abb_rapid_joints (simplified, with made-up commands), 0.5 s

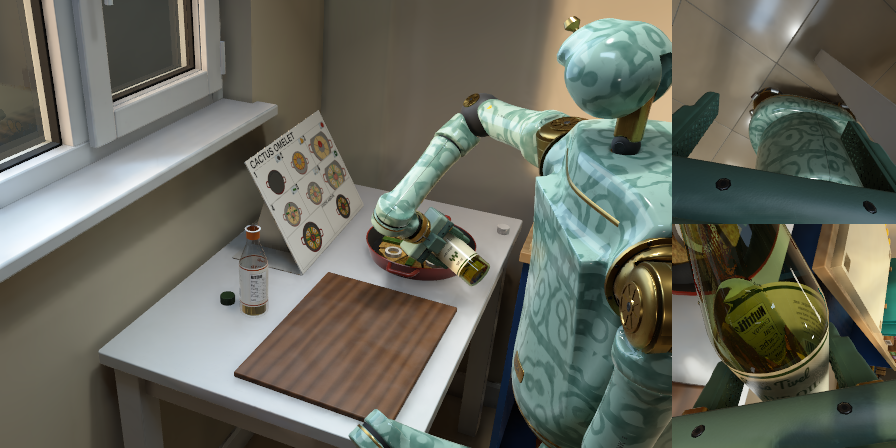R joints 83 75 -117 111 133 -136 -21, 199 -475 878, -71 -39 -59, -56 -21 80, 63. L joints 7 -2 -12 97 40 -122 53, 377 165 709, 0 0 -100, 0 -100 0, 110. Torso joints 337. Base. Camera 442 931 1662, 1 -89 -46, -100 -4 4
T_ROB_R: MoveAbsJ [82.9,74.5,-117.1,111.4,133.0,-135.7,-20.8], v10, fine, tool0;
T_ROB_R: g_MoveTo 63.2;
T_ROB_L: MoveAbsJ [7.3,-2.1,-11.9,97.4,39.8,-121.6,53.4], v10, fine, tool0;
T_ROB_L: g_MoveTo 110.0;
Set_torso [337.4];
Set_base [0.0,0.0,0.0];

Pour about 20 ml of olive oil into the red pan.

T_ROB_R: MoveAbsJ [92.5,71.4,-122.4,123.7,131.8,-144.1,7.1], v100, fine, tool0;
T_ROB_R: g_MoveTo 53.0;
Set_base [0.1,0.1,0.0];
